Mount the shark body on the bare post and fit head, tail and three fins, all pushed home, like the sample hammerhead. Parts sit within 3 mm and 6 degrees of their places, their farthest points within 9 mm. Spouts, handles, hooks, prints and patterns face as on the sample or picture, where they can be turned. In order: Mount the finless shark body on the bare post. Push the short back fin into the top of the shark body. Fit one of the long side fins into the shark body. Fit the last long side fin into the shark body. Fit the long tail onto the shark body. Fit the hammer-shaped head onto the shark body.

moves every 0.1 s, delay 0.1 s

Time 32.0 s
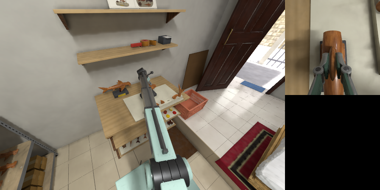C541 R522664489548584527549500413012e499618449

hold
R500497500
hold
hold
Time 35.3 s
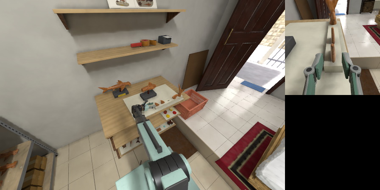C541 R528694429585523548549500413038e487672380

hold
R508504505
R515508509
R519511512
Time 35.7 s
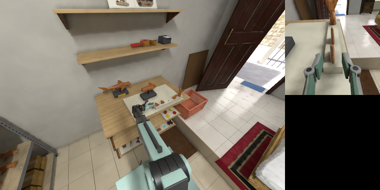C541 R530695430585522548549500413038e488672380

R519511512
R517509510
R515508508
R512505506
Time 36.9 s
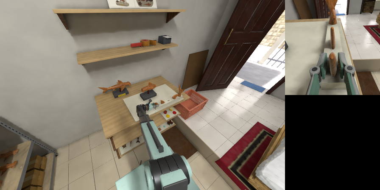C541 R539700435585522548549500413012e496677386

hold
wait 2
R500496500
R500492500
R500484500
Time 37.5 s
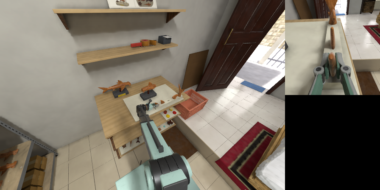C541 R539699435585523548549500413011e496676386

R500479500
R500475500
R500475500
R500482500
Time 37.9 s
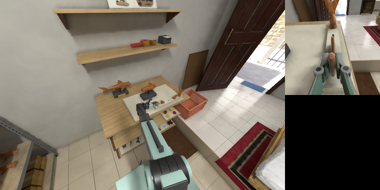C541 R539693435585523548549500413011e496671386

hold
hold
hold
hold
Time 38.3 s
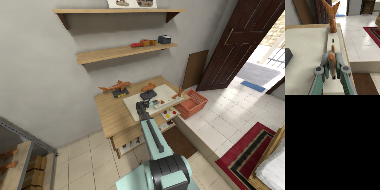C541 R539688435585523548549500413011e497667385

R497493507497500498500
R492484515493499495500
R485469523488498492500
R479456527485497489500
R476445528483496488500
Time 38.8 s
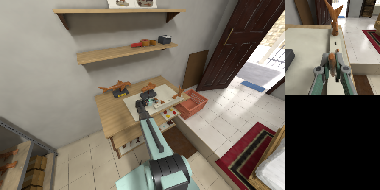C541 R537684439586522547550492414011e494663389

R476441528482496487500
R478441530482497487500
R479444534481497486500
R482450539481497486500
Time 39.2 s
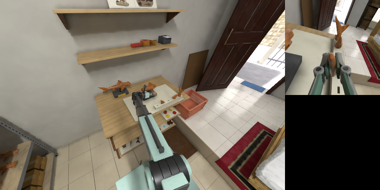C541 R529664449586520546550467420011e487649399

R486458544480497486500
R490467549480497486500
R492476553480498486500
R494487557481498486500
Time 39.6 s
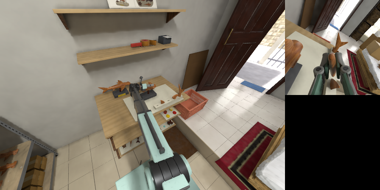C541 R524649464588517545545441433011e481637415

R495496559481499486500
R496507560480499486500
R495516560480500486500
R494526558480500486500
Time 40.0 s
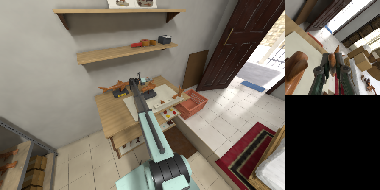C541 R522646484590512542534421450011e478637436

R492536555480501486500
R490546547480502487500
R488553539480503488500
R485557526480504489500
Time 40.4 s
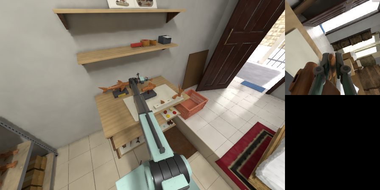C541 R520657503592507539519406471011e474650457

R484556515481505490500
R486546504484506492500
R490533497487506494500
R495518493491504496500
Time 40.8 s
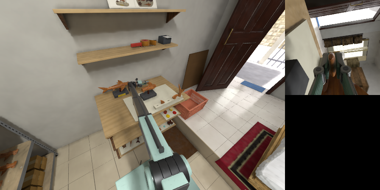C541 R515676510595503532506401492011e467669468

R499509492494503498500
hold
hold
hold
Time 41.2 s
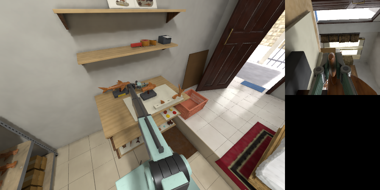C541 R513681508596502528502400501011e466674468

R501499500
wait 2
R500500500
hold
R501500498
R503500496501501500500
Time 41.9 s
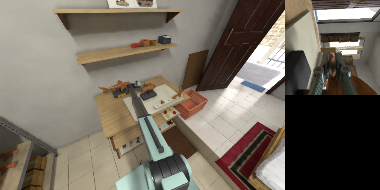C541 R514681507596503528502400501011e466673468

R504500494
R505501493501501500500
R505502492501502500500
R506503491501502501500
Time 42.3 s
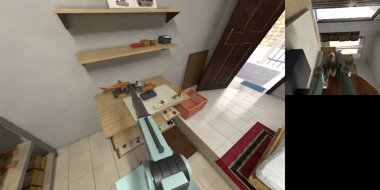C541 R515681506596502527503400500011e467674467

R507504490501503501500
R508504488
R508504486
R508504487
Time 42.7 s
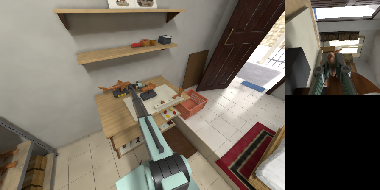C541 R516681504597502526502400499011e468674466

R507504487
R507504488
R506504490
R505504493
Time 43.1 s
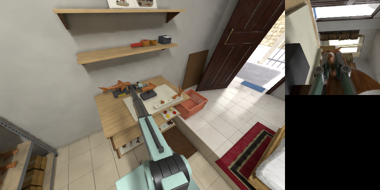C541 R518681501597501526502400499011e469674463

R503502496
R500499500
R500499502
R500498502
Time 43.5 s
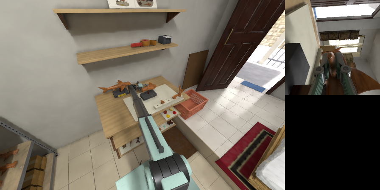C541 R518681501597502526502400499011e469674463

hold
hold
R500499501500500500521
R500499500
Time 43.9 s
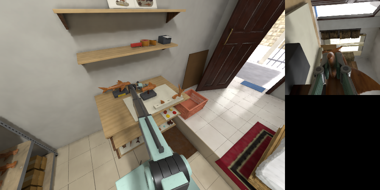C541 R517681501597503524503400498011e469673464

hold
hold
R499501499
R497501499
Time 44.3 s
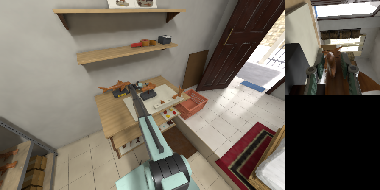C541 R518680502597503524503400498032e469673464

R492500498499500504500
R486499496498500508500
R478497494497500514500
R471496492496500518500
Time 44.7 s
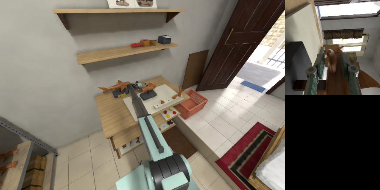C541 R514680501597509524509400500032e467671464

R471493492501502519500
R474488491507504517504
R482479489513506515500
R490470485516508514500
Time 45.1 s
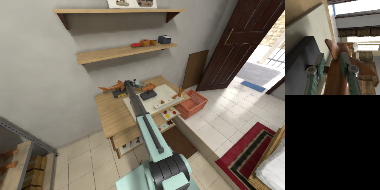C541 R505677498593528523530405496032e460659462

R499464479517509514500
R506461473518509514500
R513464465518509513500
R519468458518508513500
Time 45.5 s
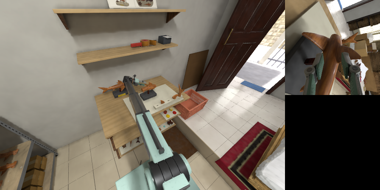C541 R504665490590539520543414474036e460643457

R526477452518508513500
R531487447517509513500
R535498444517509513500
R536507444516508513500
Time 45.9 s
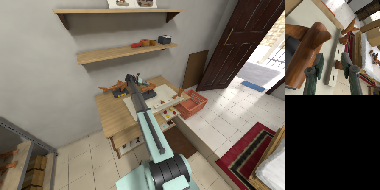C541 R513658474585548521552429452036e470630440

R537516445516508513500
R538522448515508513500
R538530451515508513500
R539535456515508513500
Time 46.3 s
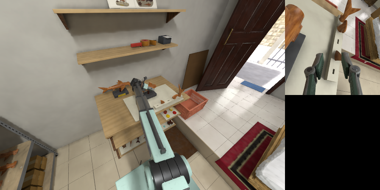C541 R526663455579557523556449435036e485629420

R538538462516508514500
R538540469516509514500
R535541479517509515500
R533540488516509515500
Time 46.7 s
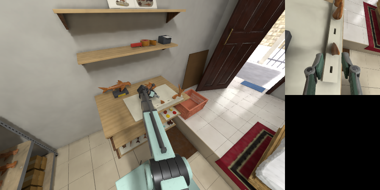C541 R539677442571564527555472422036e501636403

R529536497515508514500
R525531502513507512500
R519523506510505509500
R513516506506503505500
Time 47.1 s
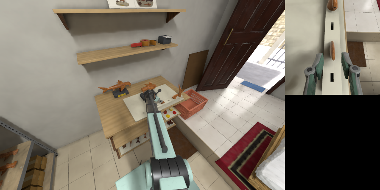C541 R549689441564570533550495414036e514644398

R507509504
hold
hold
hold
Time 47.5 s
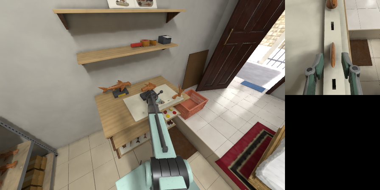C541 R552692442562570534549500413036e518647398

R507507503
R513514506
R517518509
R516518509
R512514507
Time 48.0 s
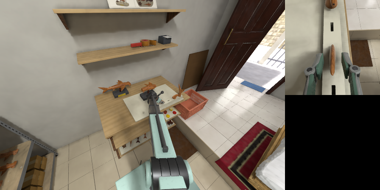C541 R555696444562570534549500413036e520651400

R509510505
R505506502
R503503501
hold
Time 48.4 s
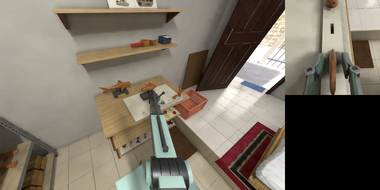C541 R559700446562570534549500413036e523654402

R500500500500500501464
hold
hold
hold
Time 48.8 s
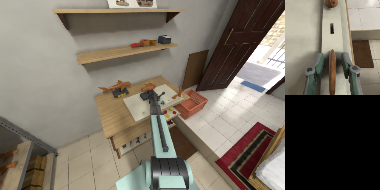C541 R559700446562571534549500413036e524654402

hold
hold
R500499500
R500496500
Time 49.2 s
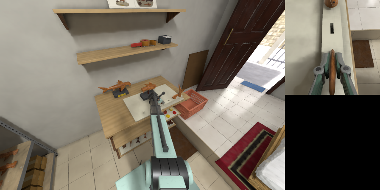C541 R559700446561571534549500413011e524654402

R500492500
R500485500
R500479500
R500475500
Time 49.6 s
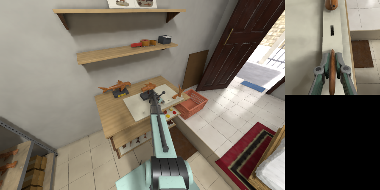C541 R559697446561571534549500413011e524652402

R500474500
R500482500
hold
hold
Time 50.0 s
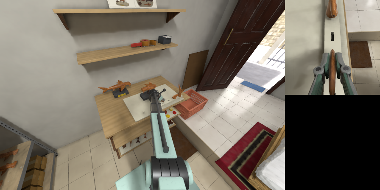C541 R559689446561571534549500413011e524645402

hold
R498500502504501501500
R495499505508501503500
R492499508513501505500
R489499510517502507500
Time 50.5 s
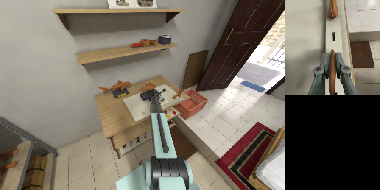C541 R558689446561570537548504412011e524645401

R487499512520502509500
R486498513521502510500
R487497513522501510500
R487497513522501510500
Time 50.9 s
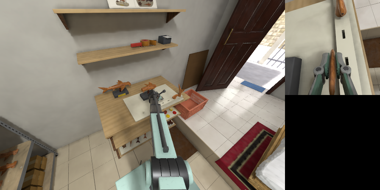C541 R554688450556566550545527415011e523646397

R486498513522500510500
R486498513522500510500
R486497512521500510500
R486496512521500510500
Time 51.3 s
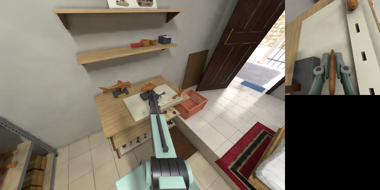C541 R550687455549557566539553425011e522650393

R486496513521500510500
R486496513522500510500
R487495513522499511500
R487494513521499511500
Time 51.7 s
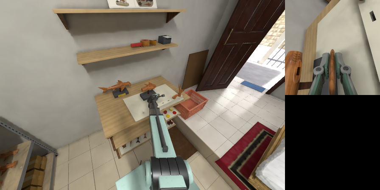C541 R545686459543544579531575441011e521655390

R487493513521498512500
R488493513521498512500
R488493513521498512500
R489493513520498512500
